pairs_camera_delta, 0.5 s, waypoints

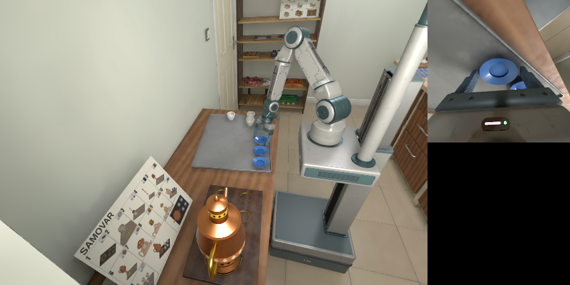R 292 -17 1305, -16 88 46, 58 46 -68, 94. Camera 827, -8 -79 -61

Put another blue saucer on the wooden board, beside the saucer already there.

position x=-1 y=-8 z=-7 grip=-22
